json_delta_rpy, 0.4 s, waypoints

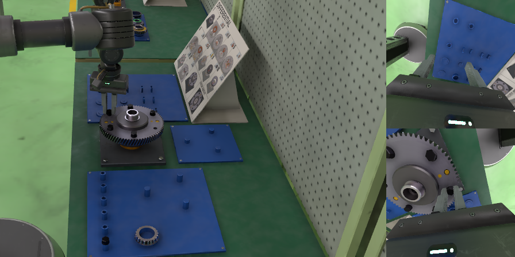R 445 -1 108, 0 0 -100, -97 23 0, 16. L 431 300 161, 0 0 -100, 100 4 0, 75. Base. Camera 396 -1419 987, 19 81 -55, 98 -17 9

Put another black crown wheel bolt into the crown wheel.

{"right": {"position": {"x": 0.7, "y": -0.6, "z": -1.2}, "rotation": {"roll": 0.0, "pitch": 0.0, "yaw": -57.3}, "grip": 0.09}, "left": {"position": {"x": 0.2, "y": -0.3, "z": -0.1}}}
